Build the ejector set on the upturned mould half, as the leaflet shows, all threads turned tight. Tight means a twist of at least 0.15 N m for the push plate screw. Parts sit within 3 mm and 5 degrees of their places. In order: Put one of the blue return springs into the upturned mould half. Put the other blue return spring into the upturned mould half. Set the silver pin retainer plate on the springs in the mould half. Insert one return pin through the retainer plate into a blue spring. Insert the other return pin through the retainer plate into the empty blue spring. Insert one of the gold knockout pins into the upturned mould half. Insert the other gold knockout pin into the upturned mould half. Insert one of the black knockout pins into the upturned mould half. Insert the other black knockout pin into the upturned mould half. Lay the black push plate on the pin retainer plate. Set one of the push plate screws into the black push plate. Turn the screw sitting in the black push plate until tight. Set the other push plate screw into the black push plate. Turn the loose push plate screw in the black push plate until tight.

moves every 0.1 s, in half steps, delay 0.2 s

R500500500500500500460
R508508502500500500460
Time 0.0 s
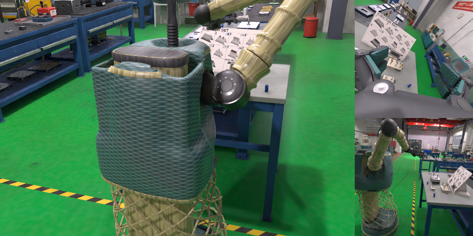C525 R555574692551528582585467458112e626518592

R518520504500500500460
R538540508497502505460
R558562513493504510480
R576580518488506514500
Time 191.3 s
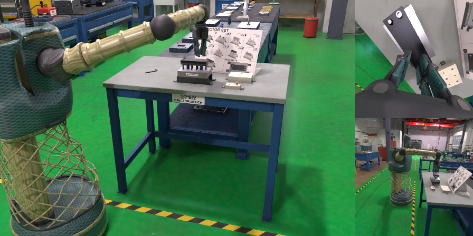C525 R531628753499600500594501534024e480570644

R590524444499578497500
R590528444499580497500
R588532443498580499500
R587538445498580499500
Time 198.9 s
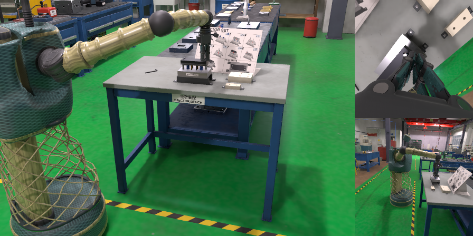C525 R535635752500600500512500401007e479566646

hold
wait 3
R498498499500544500500
R498498499500588500500
R497498501499602502500
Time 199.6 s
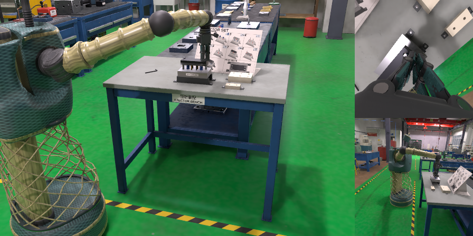C525 R535635752500600500508500400007e479566646

R497498501499596502500
R497498501500562500500
hold
hold
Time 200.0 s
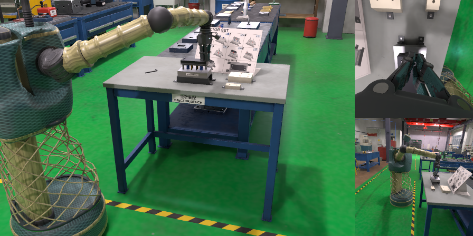C525 R535635752500600500439500421007e477562648

hold
R498498499500500500511
hold
hold
hold
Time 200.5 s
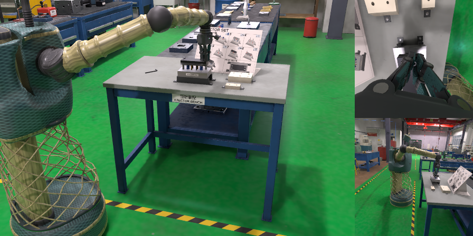C525 R535635752500600500438500422015e477562648

R499494502
R499486502
R499484502500476500500
R496490503500436500500
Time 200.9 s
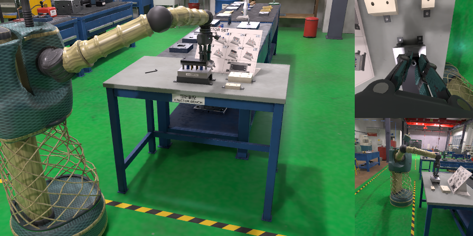C525 R535634752500600500438500422018e477561648

R496498500499406502500
R496500500499398502500
R495500497501398503500
R495498497501398503500
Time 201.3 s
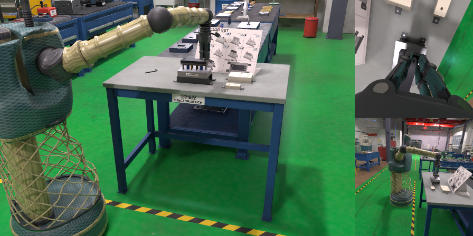C525 R535632752500600500475500403018e477563647

R498498495499398502500
R498498495499396502500
R498500495499396502500
R501500494497398501500
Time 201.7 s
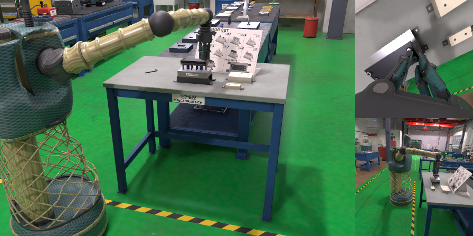C525 R534632751498600499549500413018e479567646

R503498495497398501500
R506498496498396499500
R506500496498396499500
R508500497498396499500
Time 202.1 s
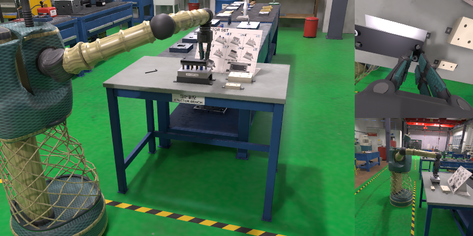C525 R535632750499600496596500472018e480570646

R509498500497398501500
R510498503498398499500e505516498
R510500507498398499500e504520496
R506504505498428499500
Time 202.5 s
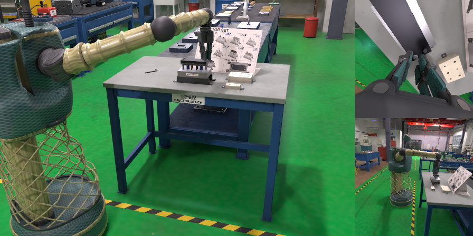C525 R537632750503600496583500556018e481573645

R501508503498470499500
R497508501500494500500
hold
hold
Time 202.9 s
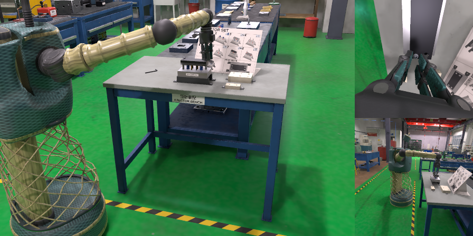C525 R539633750505600496552500585018e482575645

R495500497501542498482
R492500494500586500500
R488498492500602500500
R487498494500602500500
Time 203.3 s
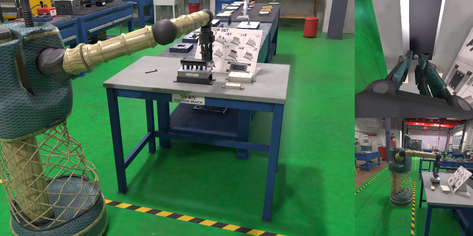C525 R538634750505600496569500572013e481574645

R486496497500602500500
R487496500500604500500
R486496502500604500500
R487496505500604500500
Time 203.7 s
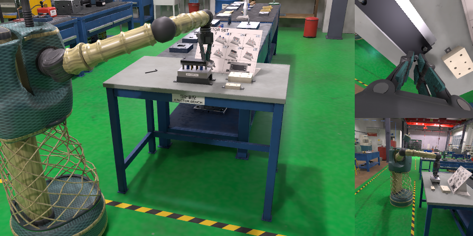C525 R536634749501600494599500513012e481572645

R487496505500602500500
R489496508500602500500
R490496511500604500500
R492496512500604500500
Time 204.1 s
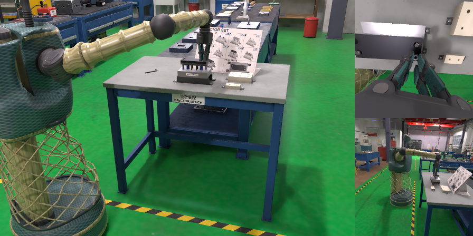C525 R533634749497600495580500440012e480569646

R494496513500602500500e496490503
R496496512500590500500
R496496507500552500500
hold
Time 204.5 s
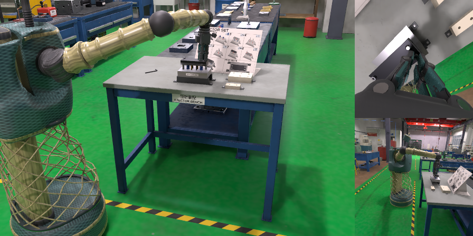C525 R532634752494600499515500401012e479566647

hold
R498496495500456500510
R498496490500414500506
R501496489500398500500
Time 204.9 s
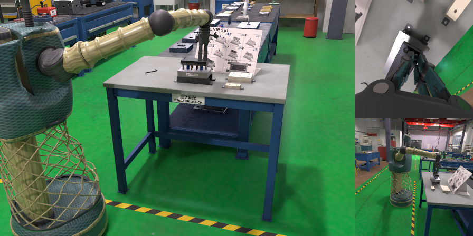C525 R532634752494600500492500400012e478565647

R504498488500396500500
R507500490500396500500
R508500493500398500500
R508500493500398500500
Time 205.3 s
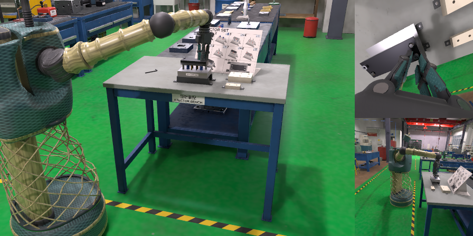C525 R532633750495600497558500419019e479568646

R509500496500398500500
R512500499500398500500
R513498502498398499500
R512498504500396500500
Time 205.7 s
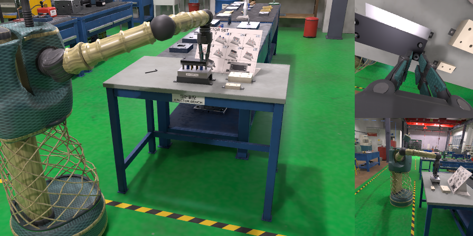C525 R535634749499600494599500483019e480571645

R508498506500396500500
R508500506500398500500
R507500508500410500500
R504498506500448500500
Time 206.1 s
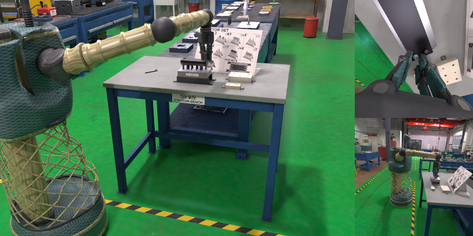C525 R537634749503600495582500557019e481573645

hold
hold
R495500497501544498482e501502498
R490500493501586498500
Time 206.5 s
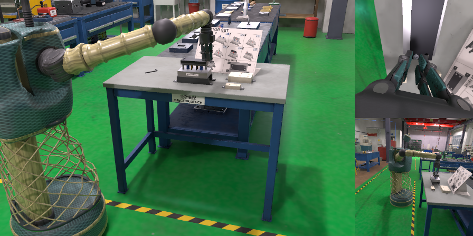C525 R538633750505600497552500586019e481575645

R488500492500602500500
R487498494499602502500
R486498497500604500500e492472507
R485498499500604500500e488462510
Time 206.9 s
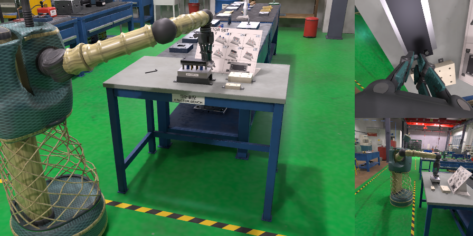C525 R537634749503600495591500541012e481573645

R486498502500602500500
R487498505500602500500
R487496505499602502500
R487496507499602502500
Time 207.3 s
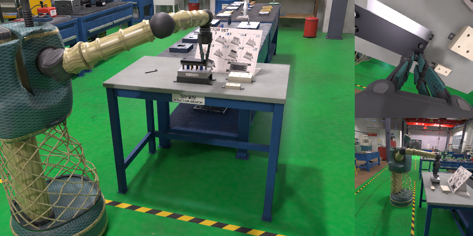C525 R535634749499600494597500474012e479568646

R488496510500602500500
R492496512500604500500
R494496513500606500500
R495496511500590500500
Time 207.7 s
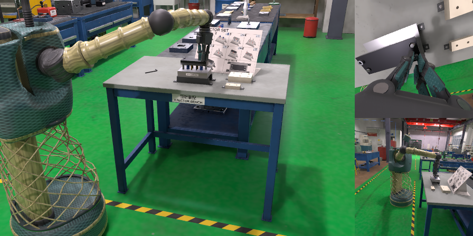C525 R532634750495600497552500414012e478564647

R497496505500550500500
hold
hold
R498496495500456500510
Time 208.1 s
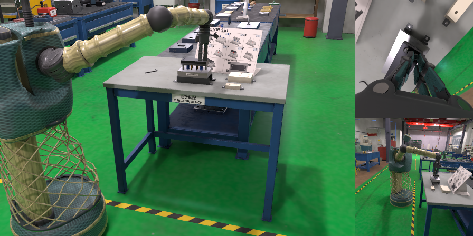C525 R532634752494600501493500400012e477561648

R498496490500410500506
R500496487500394500500
R504496488500396500500
R505496489500396500500
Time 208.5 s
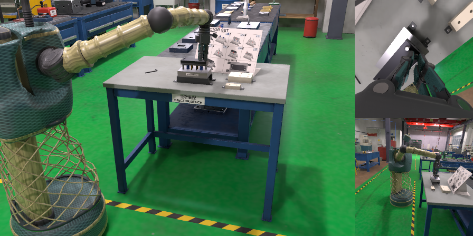C525 R532634751494600499524500403012e477563648

R508498493500398500500
R510502494500398500500
R511500496500396500500
R510500498500396500500
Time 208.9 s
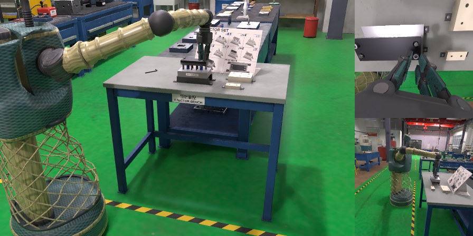C525 R533633749497600495586500448018e479566646

R510498503500398500500
R511498505500398500500
R511500505501398498500
R508500506500398500500
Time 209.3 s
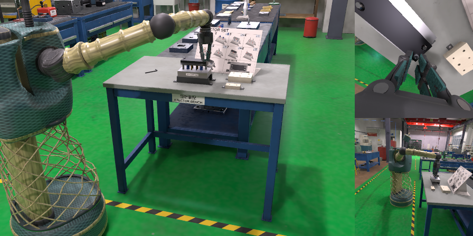C525 R536634749501600494597500523018e480569646

R505498507500414500500
R502498505500452500500
hold
hold
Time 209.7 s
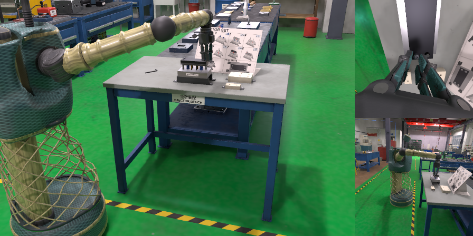C525 R538634750505600496557500582018e481572645

R499500502
hold
R499498502500504500482
R495498497500534500500
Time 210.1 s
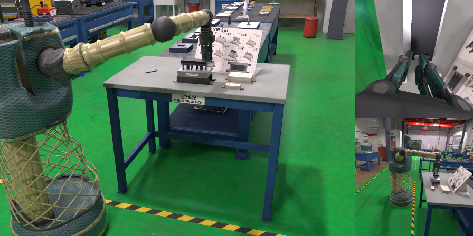C525 R538634750505600497552500585018e481572645

R492498494500574500500
R488498492500598500500
R487498494500604500500
R487498496498602499500
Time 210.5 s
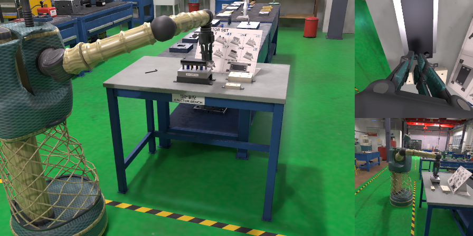C525 R538634750504600496573500568012e480571645

R486498497498602499500
R485498499500602500500
R486498502500602500500e497494501
R487498505500602500500
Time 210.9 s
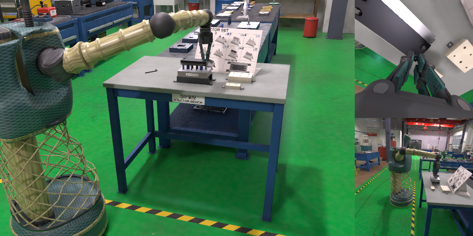C525 R535634749500600494600500497012e479568646

R487498507500602500500
R488498510500604500500
R490498511499604502500
R494498513499604502500
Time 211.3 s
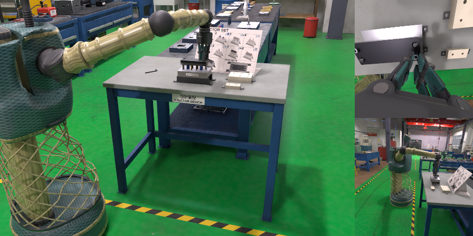C525 R533634750496600496570500428012e478566646

R495498511500596500500
R496498507500558500500
R497498501500520500500
hold
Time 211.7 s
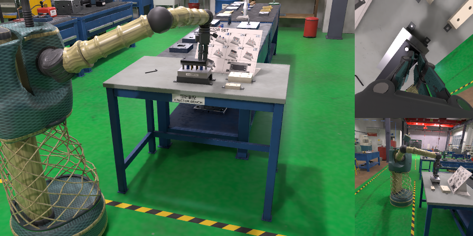C525 R532634752494600500496500400012e477562648

hold
R498498495500454500510
R499498488500410500506
R500498487500394500500
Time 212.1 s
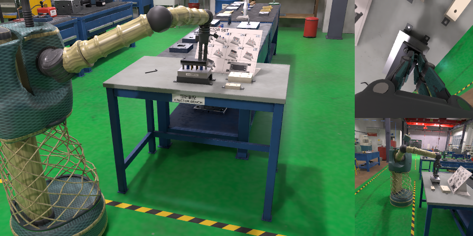C525 R532634752494600501492500400012e477561648

R503498490500394500500
R506500492500398500500
R510500494500398500500
R510498494498398499500
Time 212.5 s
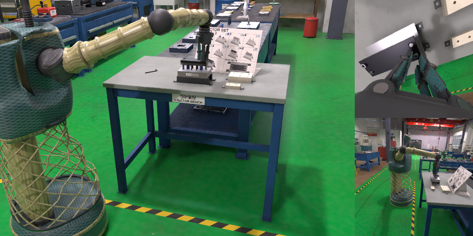C525 R532634750495600497560500420018e478565646

R511498496500398500500
R510500498500398500500
R511500501500398500500
R511498505500396500500
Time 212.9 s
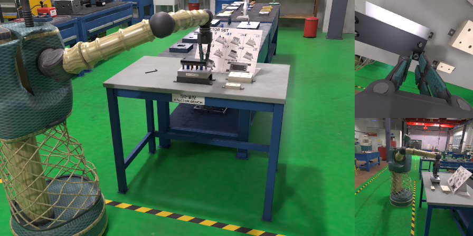C525 R535633748499600494599500485018e479568646

R510498507500398500500
R508500506500398500500
R506500505501414498500
R503500504501452498500
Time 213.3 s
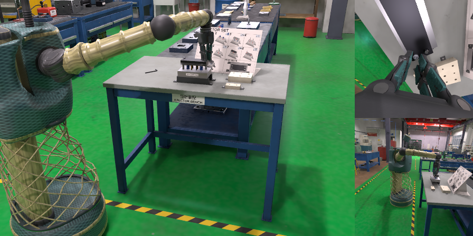C525 R537634749503600495581500558018e480571645

hold
R498498504
hold
R496498498500516500482
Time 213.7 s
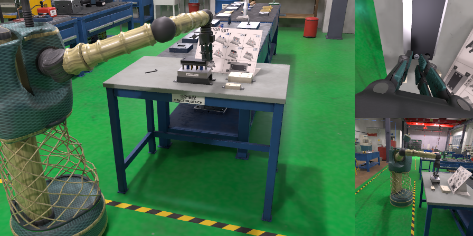C525 R538634750506600497552499585018e481572644

R494498495500556500500
R489498495500590500500
R487498494499602502500
R487498496499602502500
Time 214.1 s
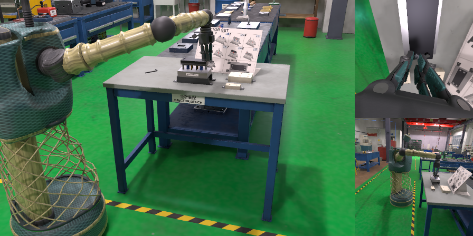C525 R538634750505600496567499574011e480572645

R486498497500602500500
R485498499500602500500
R486498502500602500500e498492504
R487498505500602500500
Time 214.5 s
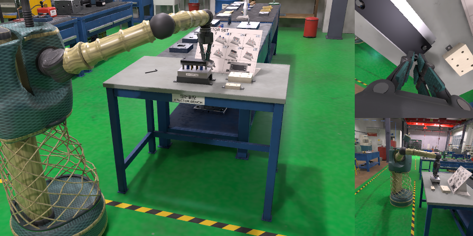C525 R535634748500600494600500497011e479568646

R487498507500604500500
R488498510500604500500
R490498511500602500500
R492498512500602500500
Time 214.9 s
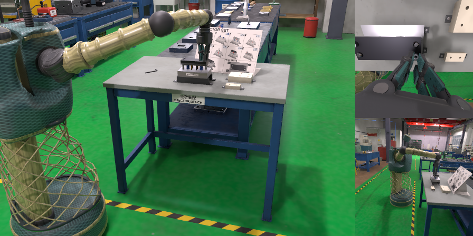C525 R533634749497600495576500435011e479566646

R494498513500604500500
R497498510500580500500
R498498504500538500500
hold
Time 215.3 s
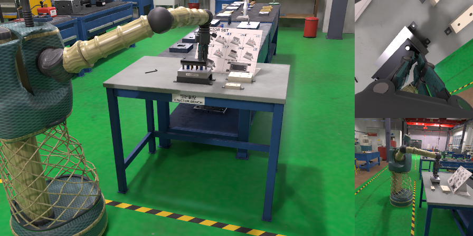C525 R532634752494600499509500400011e477562648

hold
R498498495500454500510
R499498488500408500507
R502498487500394500500
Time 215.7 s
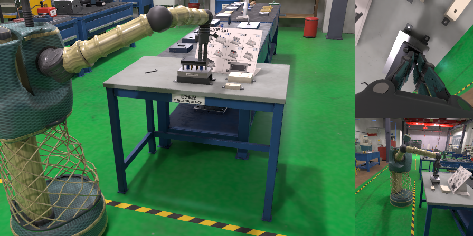C525 R532634752494600500496500400011e477562648

R505498489500396500500
R507500490499398502500
R508500493500398500500
R509500496500396500500
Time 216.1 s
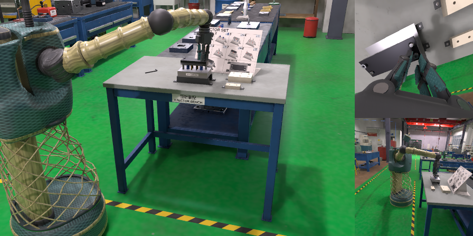C525 R532634750495600497560500420018e478565646

R509498496500396500500
R512498499500398500500
R511498501500398500500
R510500503500396500500
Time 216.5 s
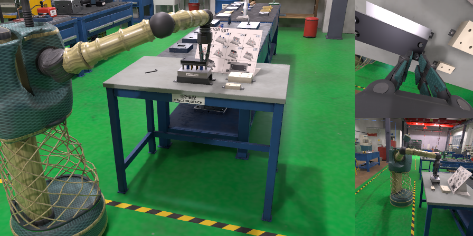C525 R535634748499600494599500485018e479568646

R511500505501398498500
R509500509501398498500
R506498510500414500500
R502498505498452499500
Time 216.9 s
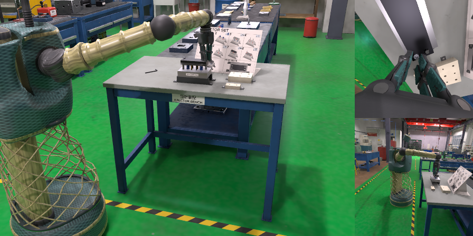C525 R537634749503600495581500558018e480571645

hold
hold
R495500497500544500482
R492500494500586500500
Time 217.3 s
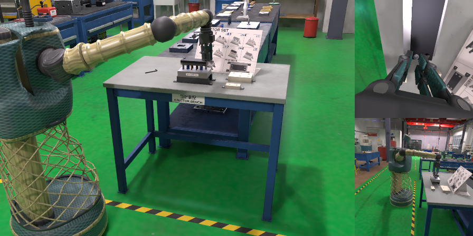C525 R538633750506600496552500586018e481572645

R488498492500602500500
R486498493500604500500
R485498495500604500500
R486498497500602500500e499494502
